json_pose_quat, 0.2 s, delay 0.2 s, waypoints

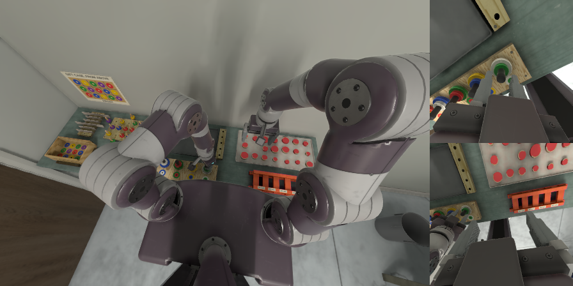R 346 -106 319, 0 0 -100, 0 -100 0, 94. L 287 95 108, 0 0 -100, -69 -72 0, 35. Base. Camera 6 10 874, 47 7 -88, 16 -99 0
{"right": {"position": [0.346, -0.106, 0.319], "rotation": [0.000, 1.000, 0.000, -0.002], "gripper": 0.094}, "left": {"position": [0.287, 0.095, 0.108], "rotation": [0.002, 0.928, -0.372, -0.001], "gripper": 0.035}, "base": [0.000, 0.000, 0.000]}

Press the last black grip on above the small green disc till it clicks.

{"right": {"position": [0.345, -0.106, 0.319], "rotation": [0.000, 1.000, 0.000, -0.001]}, "left": {"position": [0.292, 0.096, 0.183], "rotation": [0.000, 0.928, -0.374, -0.001], "gripper": 0.059}}
